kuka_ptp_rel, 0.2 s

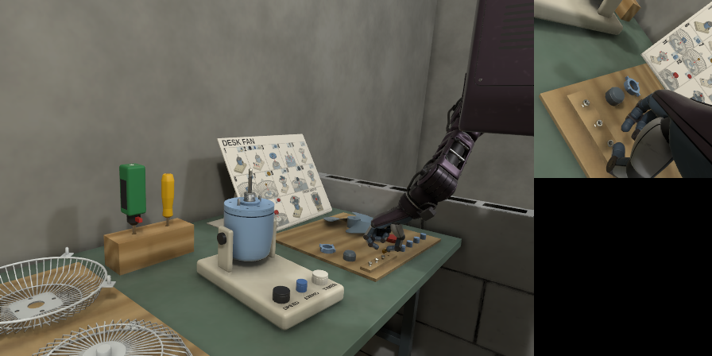R joints 49 58 -118 126 -15 -64 96, 299 -169 35, 2 -7 -100, 97 25 0, 7, tips 14 25 91, 15 54 92, 5 36 62, -8 34 55, -18 34 49. Torso joints 741. Base. Camera -21 635 363, 64 -74 -20, -75 -66 4

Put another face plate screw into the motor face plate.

PTP_REL {A1 -0.76, A2 -0.40, A3 0.06, A4 -1.03, A5 -0.71, A6 0.38, A7 0.54}
GRIP(6.5)
SET_thumb({thumb_x 0.9, thumb_y -0.1, thumb_z 0.0})
SET_index({index_x 0.0, index_y -1.0, index_z 0.0})
SET_middle({middle_x 0.1, middle_y 1.0, middle_z -0.1})
SET_ring({ring_x 0.0, ring_y 0.1, ring_z 1.0})
SET_little({little_x -0.8, little_y -0.2, little_z 0.2})
